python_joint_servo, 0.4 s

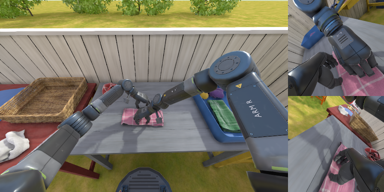R joints 106 9 -145 92 0 14 91, 425 9 799, 0 -1 -100, 1 100 -1, 42, tips 15 18 125, 21 75 126, 4 76 125, -13 76 122, -28 78 109. L joints 58 15 -55 68 78 -75 -53, 522 10 830, 0 1 -100, 2 100 1, 42, tips 15 -18 124, 21 -75 125, 4 -76 125, -12 -76 122, -28 -78 109. Torso joints 291. Base. Head 0 43. Camera 97 0 1383, 70 0 -71, 0 -100 0
right.servo_j([1.842, 0.161, -2.525, 1.601, -0.008, 0.241, 1.593])
right.gripper.move(0.042)
right.move_thumb(0.015, 0.018, 0.125)
right.move_index(0.021, 0.075, 0.126)
right.move_middle(0.004, 0.076, 0.125)
right.move_ring(-0.013, 0.076, 0.122)
right.move_little(-0.028, 0.078, 0.109)
left.servo_j([1.020, 0.260, -0.952, 1.183, 1.369, -1.308, -0.929])
left.gripper.move(0.042)
left.move_thumb(0.015, -0.018, 0.124)
left.move_index(0.021, -0.075, 0.125)
left.move_middle(0.004, -0.076, 0.125)
left.move_ring(-0.012, -0.076, 0.122)
left.move_little(-0.028, -0.078, 0.109)
torso.move(0.291)
base.move(0.000, 0.000, 0.000)
head.move(0.000, 0.750)

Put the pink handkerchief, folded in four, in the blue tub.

right.servo_j([1.829, 0.159, -2.525, 1.593, -0.010, 0.237, 1.589])
right.move_thumb(0.015, 0.017, 0.125)
right.move_ring(-0.012, 0.076, 0.122)
left.gripper.move(0.043)
left.move_index(0.021, -0.075, 0.126)
left.move_little(-0.028, -0.077, 0.109)
